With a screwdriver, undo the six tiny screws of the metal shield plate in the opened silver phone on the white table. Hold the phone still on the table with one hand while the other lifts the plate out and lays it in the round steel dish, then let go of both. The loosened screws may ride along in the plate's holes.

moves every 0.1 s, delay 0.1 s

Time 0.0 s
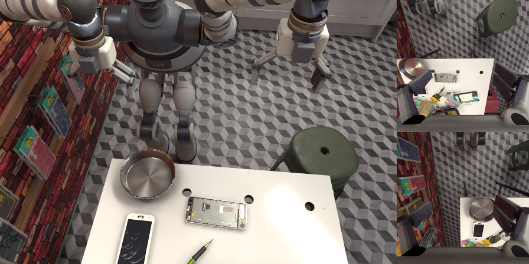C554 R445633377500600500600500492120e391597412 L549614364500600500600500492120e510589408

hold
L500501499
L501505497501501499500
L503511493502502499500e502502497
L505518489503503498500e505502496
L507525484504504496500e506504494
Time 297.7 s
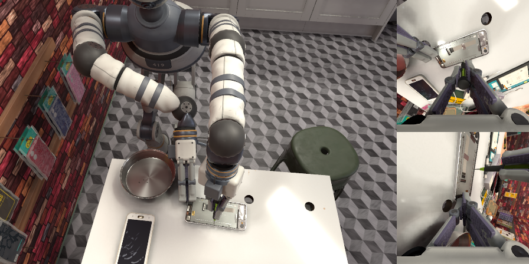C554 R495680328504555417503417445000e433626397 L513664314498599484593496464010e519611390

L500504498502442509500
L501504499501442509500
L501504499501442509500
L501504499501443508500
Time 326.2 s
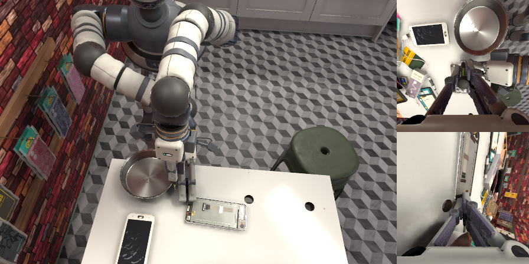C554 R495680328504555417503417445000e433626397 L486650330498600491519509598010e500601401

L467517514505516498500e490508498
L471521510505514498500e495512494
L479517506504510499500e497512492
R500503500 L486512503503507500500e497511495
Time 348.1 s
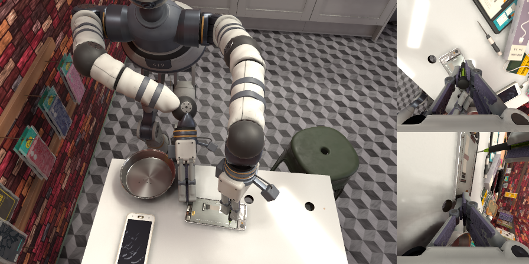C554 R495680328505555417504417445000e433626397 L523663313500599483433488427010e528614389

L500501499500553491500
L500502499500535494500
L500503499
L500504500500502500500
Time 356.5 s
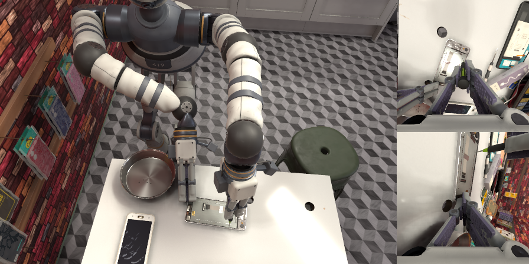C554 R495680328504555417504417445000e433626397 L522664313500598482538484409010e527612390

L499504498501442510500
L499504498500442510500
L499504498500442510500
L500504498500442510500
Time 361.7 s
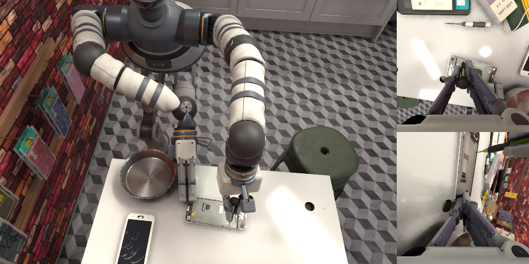C554 R495680328504556417504417445000e433626397 L523664313500598483401498488010e528614389

hold
hold
L500504500501478504500
L500504500501455508500
L499504500501443510500
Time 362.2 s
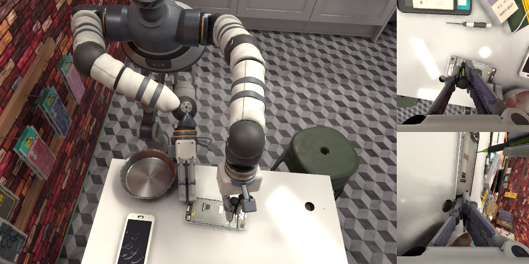C554 R495680328505555417503417445000e433626397 L523664313500598482403496478010e528613390

L499504500501442510500
L499504500501443509500
L499504500501442510500
L499504500501442510500
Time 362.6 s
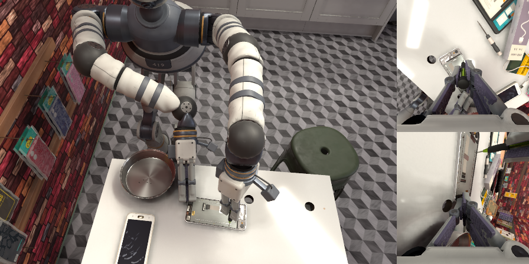C554 R495680328505555417503417445000e433626397 L523664313500598483449485415010e527613390

L499504499501442510500
L499504499501442510500
L499504499500442510500
L499504499500442510500
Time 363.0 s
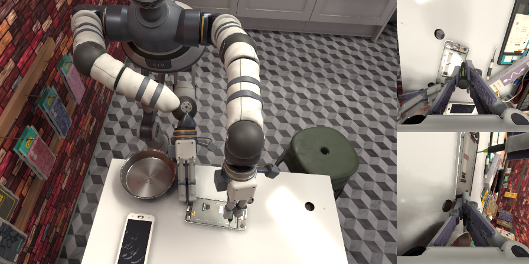C554 R495680328504555417503417445000e433626397 L522664313500599483529484406010e525613390

L499504499501443510500
L499504498501443510500
L499504498501442510500
L500504498500441510500
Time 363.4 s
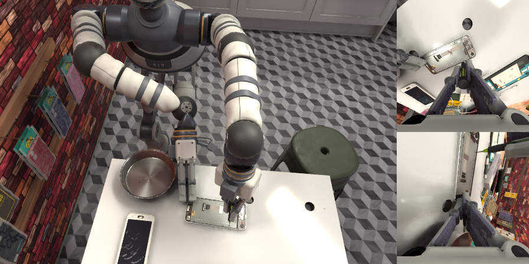C554 R495680328504555417503417445000e433626397 L522664313500599483589492456010e524612390

L500504498500442510500
L500504498500442510500
L500504498501442510500
L501504499500442510500
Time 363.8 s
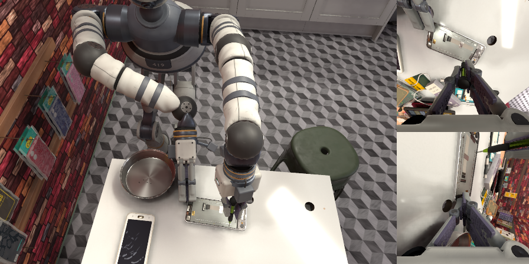C554 R495680328504555417503417445000e433626397 L522664312500599483593506535010e522613389

L501504499500442510500
L501505499500443510500
L501505499501442510500
L501505499501442510500
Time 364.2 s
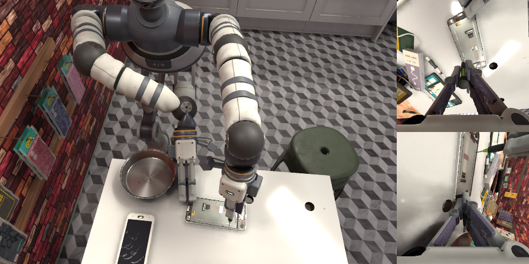C554 R495680328504555417503417445000e433626397 L522664312500598483537516591010e521613389

L501505499501442510500
L501505500501442510500
L501505500501442510500
L500505500501442510500
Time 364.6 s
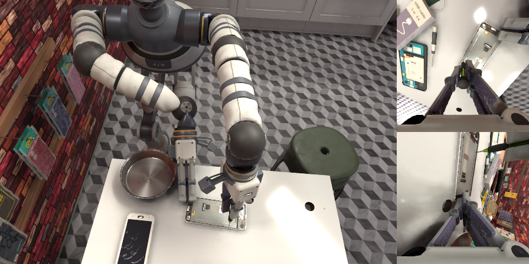C554 R495680328504555417503417445000e433626397 L523664312499598483448515584010e520614389

L500504500501446509500
L500501500501465505500
L500499500501489502500
L500499499500519496500
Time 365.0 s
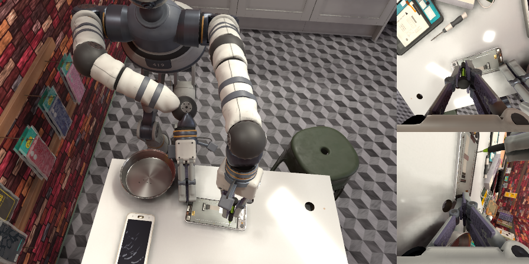C554 R495680328504555417503417445000e433626397 L523664312500599483409507541010e519614389

L500499499500542493500
R500503500 L499499499500553491500
L500500499500556491500
L500500499500557490500
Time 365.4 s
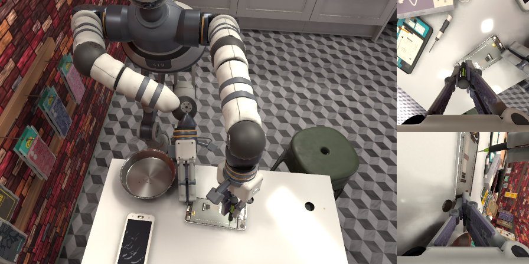C554 R495680328504556417504417445000e433626397 L523663312500599483447514583010e520614389

L499501499500557490500
R500504500 L499501499500556491500
L499500500500557491500
L499500500500557490500
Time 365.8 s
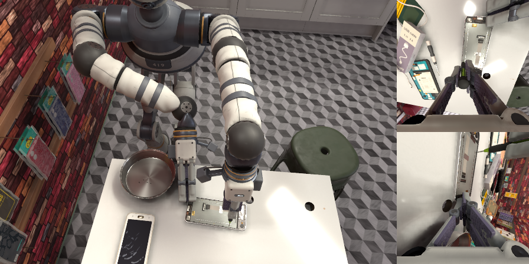C554 R495680328504556417504417445000e433626397 L522663312500599483516517597010e521615389

L499500500500556490500
L500501500500556490500
L500501500500557490500
R500503500 L499500500500557490500
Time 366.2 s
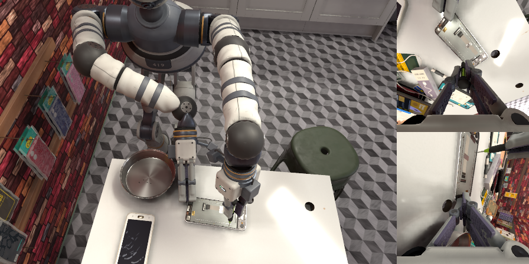C554 R495680328504555417504417445000e433626397 L522663312500599483583509555010e522614389

L499500500501557490500
L500500501501557490500
L501501501500557490500
L500500501500557491500
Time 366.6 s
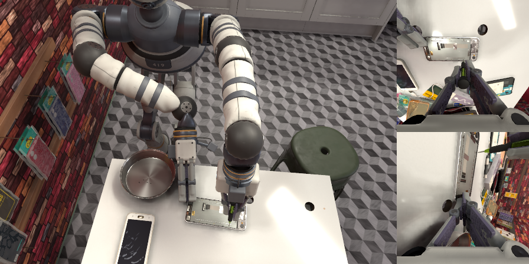C554 R495680328504556417504417445000e433626397 L522663312500599483598496478010e523614389

L500500500500556491500
R500504500 L500500500500556491500
L501501500500557490500
L501500500500557490500
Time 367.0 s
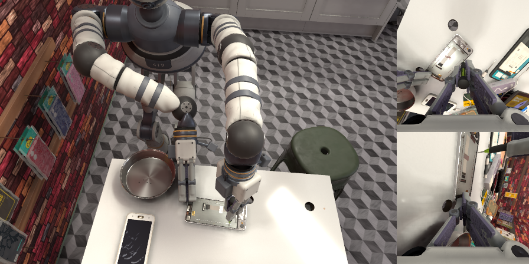C554 R495680328504556417504417445000e433626397 L522663313500599483550486415010e524613389

L501500500500557490500
L501500500500556490500
R500503500 L501501499500556491500
L501501499500557491500
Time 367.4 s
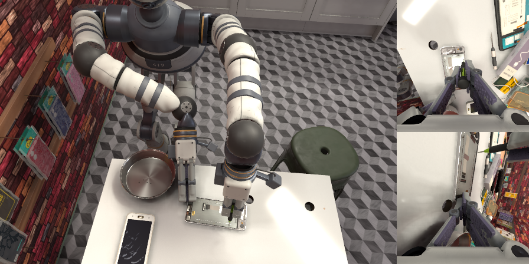C554 R495680328505555417504417445000e433626397 L522663313500599483471484406010e526613390

L501501499500557490500
L500500499500557490500
L500501499500553491500
L500502499500535494500
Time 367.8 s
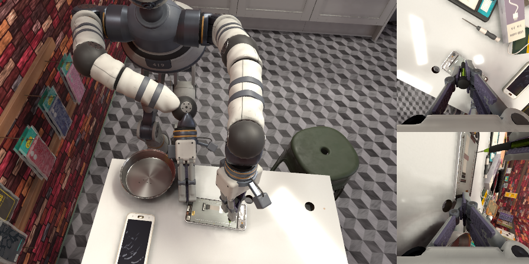C554 R495680328505556417504417445000e433626397 L523663313500599483410493456010e527614389

L500503500
R500504500 L500504500
L501504500
Le505503499
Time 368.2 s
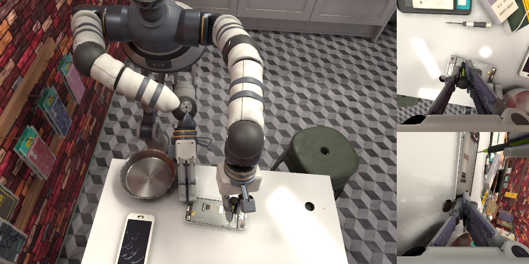C554 R495680328505556417504417445000e433626397 L523664313500599483401498486010e527613389

L500504499
hold
hold
L500502499
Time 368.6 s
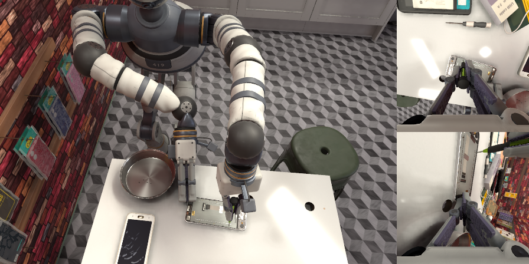C554 R495680328505555417503417445000e433626397 L523664313500599483401498486010e528614389

L501499499
hold
R500503500 L500500500500500500500
L500501500
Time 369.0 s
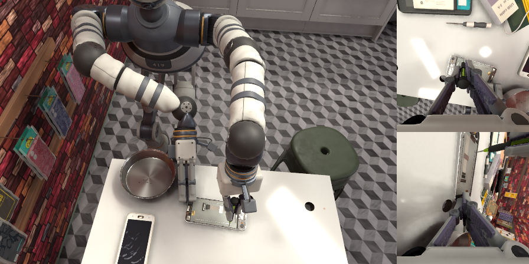C554 R495680328505555417504417445000e433626397 L523663313500599483401498486010e528615389

L500502499
L500503499
L500505500
hold
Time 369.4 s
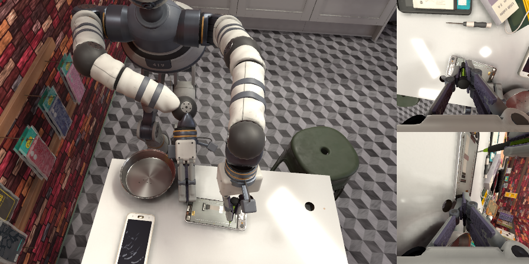C554 R495680328504556417504417445000e433626397 L523664313500599483401498486010e528614389

R501504500 L500505499
hold
hold
L500505499500478504500
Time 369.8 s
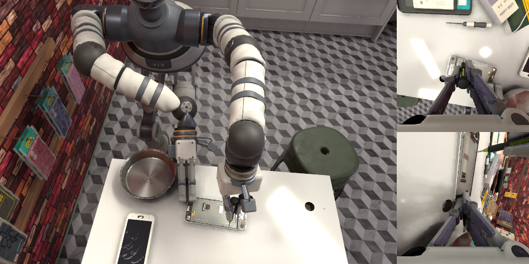C554 R495680328504555417504417445000e433626397 L523664313500598483401498486010e529614389

L499505500500455508500
L499505500501444510500
L499505499501443510500
L499505499501443510500
